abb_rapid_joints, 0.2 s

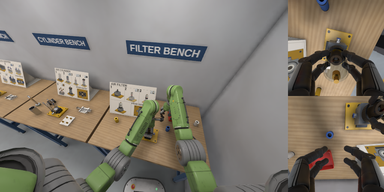R joints -6 -1 70 42 123 144 49, 545 -146 147, 0 0 -100, 17 98 0, 41, tips 18 -29 147, 18 29 147, -18 29 147, -18 -29 147. L joints -29 -6 53 68 114 154 144, 452 -8 108, 0 1 -100, -100 -2 0, 32, tips 19 23 146, 18 -24 146, -18 -23 146, -18 24 146. Torso joints 835. Base. Camera 117 4 784, 70 5 -71, 7 -100 0
T_ROB_R: MoveAbsJ [-6.4,-1.2,69.7,42.5,122.9,144.1,49.4], vmax, fine, tool0;
T_ROB_R: g_MoveTo 41.2;
T_ROB_R: Set_thumb [18.4,-28.5,146.9];
T_ROB_R: Set_index [18.4,28.7,146.6];
T_ROB_R: Set_middle [-18.4,28.7,146.6];
T_ROB_R: Set_ring [-18.4,-28.6,146.9];
T_ROB_L: MoveAbsJ [-29.2,-5.7,52.5,68.2,114.1,154.5,144.5], vmax, fine, tool0;
T_ROB_L: g_MoveTo 31.6;
T_ROB_L: Set_thumb [19.3,23.5,145.9];
T_ROB_L: Set_index [18.4,-24.1,146.0];
T_ROB_L: Set_middle [-18.4,-23.4,146.2];
T_ROB_L: Set_ring [-18.4,24.4,146.4];
Set_torso [834.6];
Set_base [0.0,0.0,0.0];

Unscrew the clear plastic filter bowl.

T_ROB_R: MoveAbsJ [-6.5,-1.2,69.6,42.5,122.9,144.1,49.4], vmax, fine, tool0;
T_ROB_R: g_MoveTo 41.9;
T_ROB_R: Set_thumb [18.4,-28.7,147.1];
T_ROB_R: Set_index [18.4,29.3,146.9];
T_ROB_R: Set_middle [-18.4,29.3,146.9];
T_ROB_R: Set_ring [-18.4,-29.0,147.0];
T_ROB_L: MoveAbsJ [-29.1,-5.9,52.2,69.2,114.7,153.9,144.4], vmax, fine, tool0;
T_ROB_L: g_MoveTo 18.9;
T_ROB_L: Set_thumb [19.3,24.5,145.9];
T_ROB_L: Set_index [18.4,-25.1,146.0];
T_ROB_L: Set_middle [-18.4,-24.4,146.2];
T_ROB_L: Set_ring [-18.4,25.4,146.4];
